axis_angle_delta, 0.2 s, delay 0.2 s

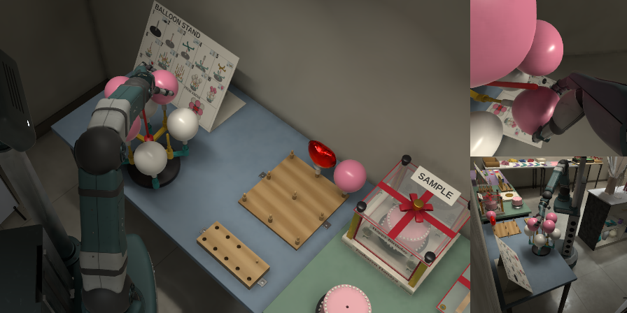R 238 647 339, 58 33 -75, -44 90 6, 85, tips 7 -3 124, 19 98 125, 1 96 125. Base. Camera 243 -533 1597, 11 57 -82, 98 -18 1

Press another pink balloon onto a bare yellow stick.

position: -0.3 -0.3 -0.7; rotation: -0.95 0.19 0.26 2.0; gripper: 7.0; thumb: 0.9 3.8 -0.1; index: 0.1 -2.6 0.1; middle: 0.3 -1.4 0.0
base: 0.0 0.0 0.0
